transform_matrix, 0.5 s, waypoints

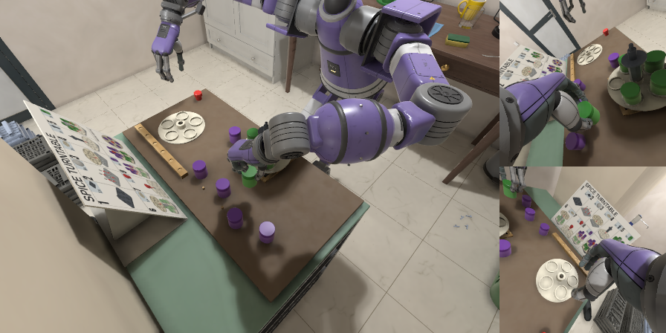R 523 -287 204, 0 0 -100, 93 37 0, 50, tips 15 14 125, 23 79 126, 7 79 126, -10 40 66. L 590 134 133, 1 1 -100, -21 98 1, 33, tips 15 -22 124, 24 -70 126, 6 -70 125, -10 -42 56. Base. Camera 845 431 652, -41 -47 -79, -73 68 -3
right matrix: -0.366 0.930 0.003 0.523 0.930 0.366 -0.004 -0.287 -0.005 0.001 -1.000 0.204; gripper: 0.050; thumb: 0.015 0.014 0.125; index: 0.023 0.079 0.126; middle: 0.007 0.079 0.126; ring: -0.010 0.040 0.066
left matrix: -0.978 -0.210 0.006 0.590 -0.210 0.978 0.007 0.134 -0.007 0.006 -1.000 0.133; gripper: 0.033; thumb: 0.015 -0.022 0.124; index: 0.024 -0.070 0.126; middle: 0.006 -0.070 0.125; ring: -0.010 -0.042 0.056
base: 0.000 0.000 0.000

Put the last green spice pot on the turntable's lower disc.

right matrix: -0.366 0.931 0.003 0.522 0.931 0.366 -0.004 -0.287 -0.005 0.002 -1.000 0.204; ring: -0.010 0.041 0.065
left matrix: -0.991 0.133 0.002 0.520 0.133 0.991 0.003 0.056 -0.002 0.003 -1.000 0.125; gripper: 0.019; thumb: 0.016 -0.034 0.122; index: 0.023 -0.064 0.124; middle: 0.006 -0.065 0.124; ring: -0.010 -0.043 0.055
